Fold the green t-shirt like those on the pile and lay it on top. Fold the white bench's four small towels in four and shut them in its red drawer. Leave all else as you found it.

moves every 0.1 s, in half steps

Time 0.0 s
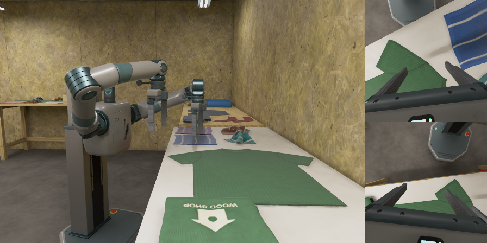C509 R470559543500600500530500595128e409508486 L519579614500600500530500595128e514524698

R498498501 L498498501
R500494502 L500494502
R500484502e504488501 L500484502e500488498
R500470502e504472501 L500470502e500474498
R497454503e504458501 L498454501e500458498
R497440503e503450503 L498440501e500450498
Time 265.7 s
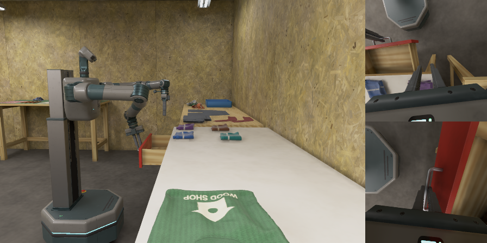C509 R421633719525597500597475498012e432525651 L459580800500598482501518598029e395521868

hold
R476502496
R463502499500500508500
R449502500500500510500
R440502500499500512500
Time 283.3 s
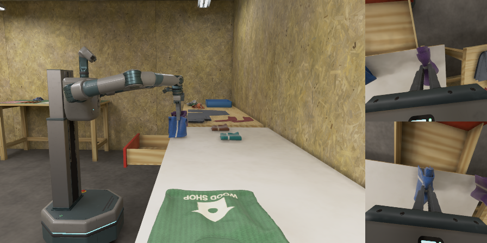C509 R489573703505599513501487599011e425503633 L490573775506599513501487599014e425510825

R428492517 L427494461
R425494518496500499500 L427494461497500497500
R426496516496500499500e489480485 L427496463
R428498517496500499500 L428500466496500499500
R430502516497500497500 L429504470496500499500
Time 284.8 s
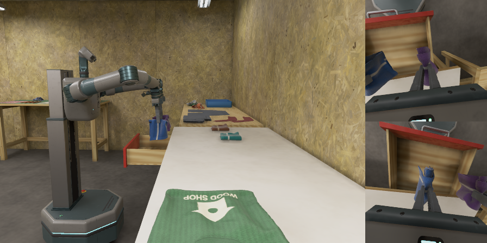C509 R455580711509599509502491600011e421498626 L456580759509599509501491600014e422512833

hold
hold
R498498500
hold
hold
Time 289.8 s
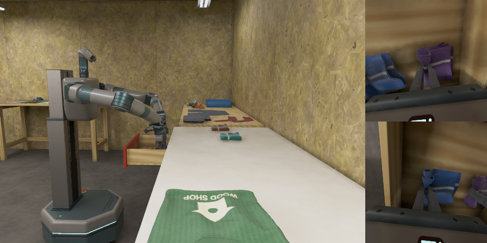C509 R463636686509598517501483598011e416534609 L464636734509598517501483599014e431545800

Le500506502
hold
hold
hold
hold
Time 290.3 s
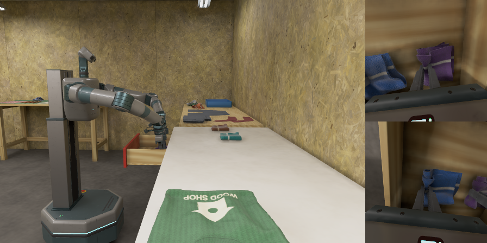C509 R463636686509598516501483599011e416534609 L464636734510598516501484599014e431545800

R497502497498500500510 L498502500500500502510
R496500493498500501518 L497500495498500501515
R497500489496500501500 L498498491
R497498489496500501509 L497496489496500499509
R497498489494500499500 L497496489496500499500
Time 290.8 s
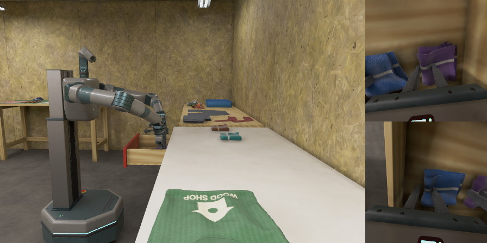C509 R463637684509598515501485599038e416534609 L464637732509598515501485599038e431546800

R497500489496500499505 L497500489496500499505
R499500489496500499500e503496505 L499500489496500499500
R498498491496500501500e504494507 L498498491496500501500
R497490495e506490508 L497490495
R496482499 L496482499
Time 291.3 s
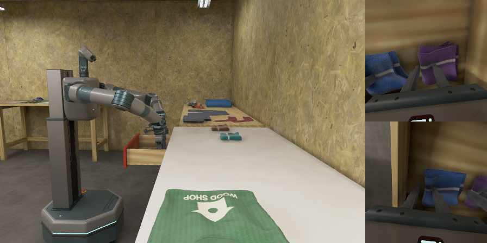C509 R463636682509599512501487599043e416532609 L464636730509599512501487599043e431546799

R496470501 L496470501
R494456500 L494454500
R491442502 L492442500
R489434501 L489434501
R489428501 L489428501
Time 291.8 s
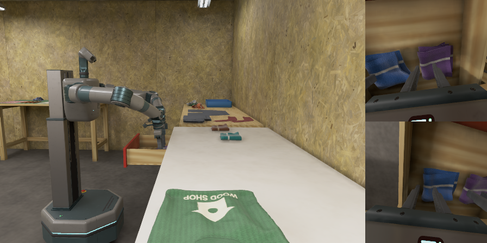C509 R462628682509599512501488599043e415527607 L463627730509599512501488599043e432542801

R491428502 L491428502e502458507
R491436502 L491438502e503458503
R493450502 L493452502e501470502
R494472500 L493472502
hold
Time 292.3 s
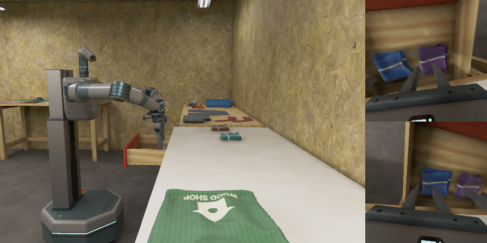C509 R460615682509599512501488599043e414519605 L461615730509599512501488599043e432534803

hold
hold
R500474502 L499474504
R500448502 L500448506
R501420502500500502500 L502420515500500502500
R504408501499500504503 L505408522500500502503
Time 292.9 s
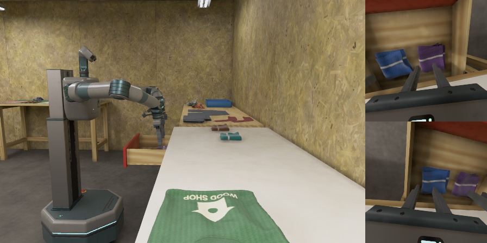C509 R461609682509599512501488599043e413516604 L461608731509599512501488599043e432530804

R520406501501500504500 L516406533501500504500
R539408501503500505500e502478509 L532412543503500505500e497448522
R564420500503500505500e515470531 L554424555503500505500e495452519
R582430500503500505500 L569434563503500505500
R593448500501500504500 L576452566503500505500
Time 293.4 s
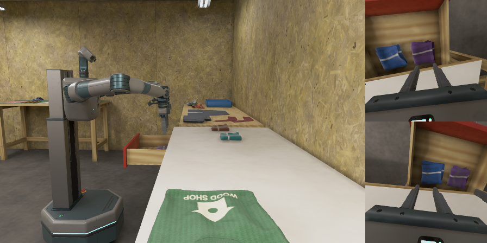C509 R470591682505599514501486599046e414508608 L469591740505599513502487599046e431520809

R595466499501500504500 L580468567501498504500
R597482500501500504500 L581482565501498504500
R599490498 L582488566
R605492500500500502500 L586490567501500502500
R603494499 L587492565
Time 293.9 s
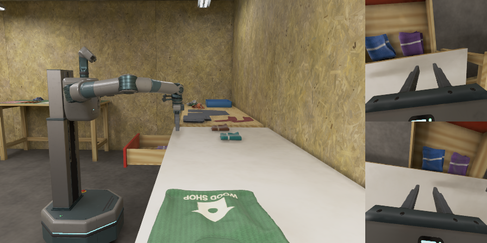C509 R492586682501599515502485599046e422511622 L487586755501599514501486599046e431518811

R589494500498500501500 L575494556500500502500
R568496499 L556498541
R539498500 L533498525
R517498498
hold
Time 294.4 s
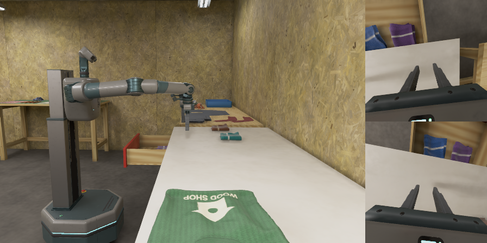C509 R505586682500599514502486599046e428514636 L499586763500599513501487599046e431519808

R498498500500500498500
hold
hold
B502500500
B507500500
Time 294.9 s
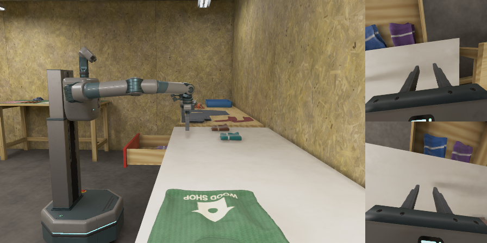C509 R506586682500599514502486599046e428514636 L499586763501599514501486599046e432519808

B513500500
B520500500
B527500499
B534499499
B538499500
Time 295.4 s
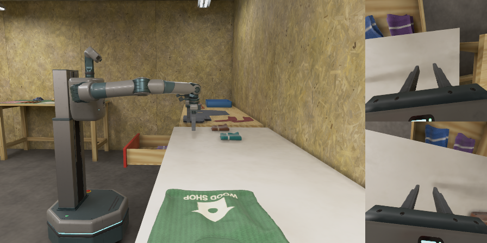C509 R518586681501599514502486599046e440514636 L511586763501599514502486599046e444519807

B542500500
B545500499
B547500499
B548499500
B549499499
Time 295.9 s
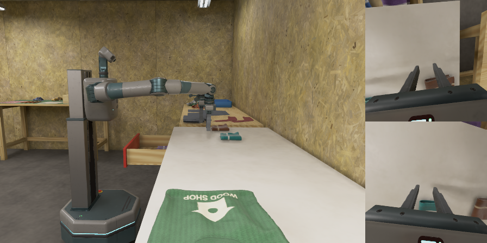C509 R543586681500599514502486599046e465514635 L536586762501599514502486599046e469519806

B549499499
B547500499
B543500500
B539500500
B535500500
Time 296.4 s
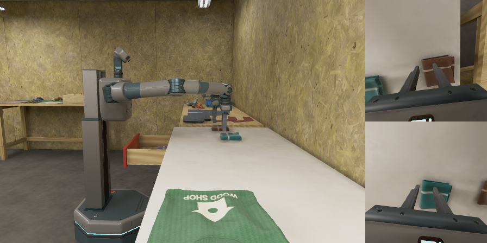C509 R568586680500599514502486599046e489514634 L561586761500599514502486599046e494519806

B529499499
B523499499
B517500500
B510500500
hold
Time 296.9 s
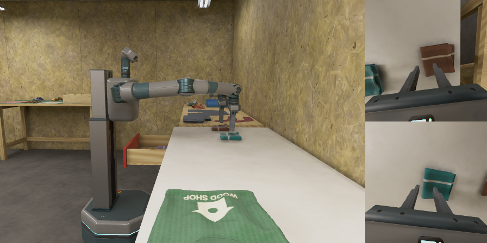C509 R579586679500599514502486599046e501514633 L573586760500599514502486599046e506519805

hold
hold
hold
hold
R499508504 L499508504
